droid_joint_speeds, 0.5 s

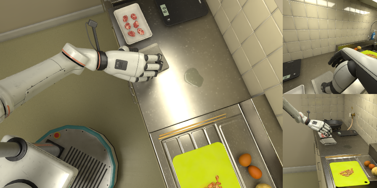R joints -90 28 105 104 -53 2, 224 708 120, 15 62 -77, 98 2 21, 79, tips 21 16 177, 30 116 178, 6 117 178, -18 118 173, -39 120 155. Torso joints 503. Camera 367 397 873, -11 21 -97, 89 45 -1

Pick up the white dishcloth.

[0.00, 0.09, -0.06, -0.03, 0.00, 0.04, 0.42, 0.000, 0.000, 0.000, 0.000, 0.000, 0.000, 0.000, 0.000, 0.000, 0.000, 0.000, 0.000, 0.000, 0.000, 0.000, 0.000]
